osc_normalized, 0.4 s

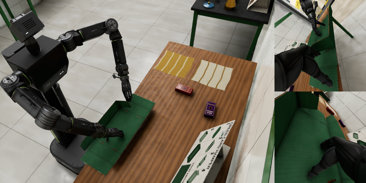R 527 -28 815, 0 -1 -100, 50 86 -1, 81, tips 13 -10 103, 17 89 104, 4 90 105, -10 90 102, -23 87 86. L 442 274 857, 30 1 -96, -49 86 -15, 81, tips 12 11 103, 17 -85 105, 3 -90 105, -10 -90 102, -23 -88 86. Base. Camera 1102 -529 2075, -38 54 -75, 85 52 -7

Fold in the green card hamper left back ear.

[0.000, 0.000, 0.000, 0.000, 0.000, 0.000, -1.00, 0.000, 0.000, 0.000, 0.000, 0.000, 0.000, 0.000, 0.000, 0.000, 0.000, 0.000, 0.000, 0.000, 0.000, 0.000, 0.010, 0.056, 0.056, -0.067, 0.221, 0.455, -1.00, 0.000, 0.000, 0.000, 0.000, 0.000, 0.000, 0.000, 0.000, 0.000, 0.000, 0.000, 0.000, 0.000, 0.000, 0.000, 0.000, 0.000, 0.000]
